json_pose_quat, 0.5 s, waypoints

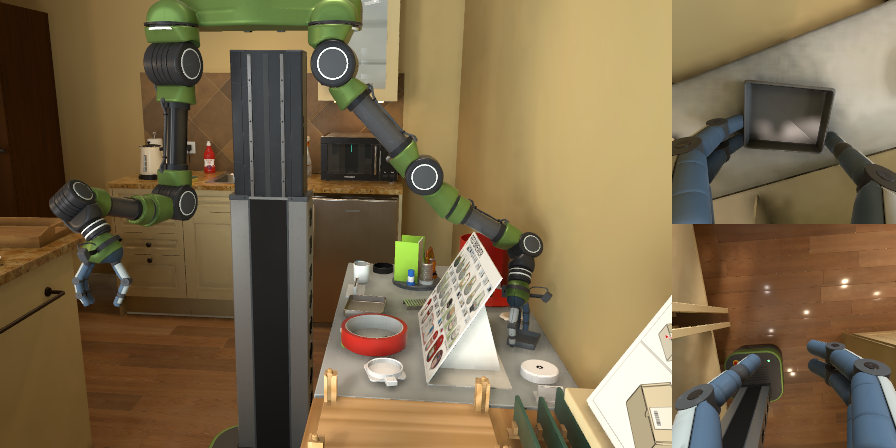R 462 -269 190, 14 -2 -99, 3 -100 2, 51, tips 0 -35 145, 12 33 146, -12 34 147. L 154 731 19, 2 5 -100, 91 -40 0, 85, tips 0 52 146, 12 -50 147, -12 -50 147. Base. Camera 1616 387 656, -97 -10 -23, -10 99 1
{"right": {"position": [0.462, -0.269, 0.190], "rotation": [0.011, 0.997, 0.015, 0.069], "gripper": 0.051, "thumb": [0.000, -0.035, 0.145], "index": [0.012, 0.033, 0.146], "middle": [-0.012, 0.034, 0.147]}, "left": {"position": [0.154, 0.731, 0.019], "rotation": [0.014, -0.838, -0.546, -0.021], "gripper": 0.085, "thumb": [0.000, 0.052, 0.146], "index": [0.012, -0.050, 0.147], "middle": [-0.012, -0.050, 0.147]}, "base": [0.000, 0.000, 0.000]}

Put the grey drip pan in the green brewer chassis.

{"right": {"position": [0.462, -0.270, 0.190], "rotation": [0.010, 0.997, 0.015, 0.069], "index": [0.012, 0.032, 0.147]}, "left": {"position": [0.154, 0.732, 0.047], "gripper": 0.067, "thumb": [0.000, 0.031, 0.144], "index": [0.012, -0.034, 0.146], "middle": [-0.012, -0.034, 0.146]}}
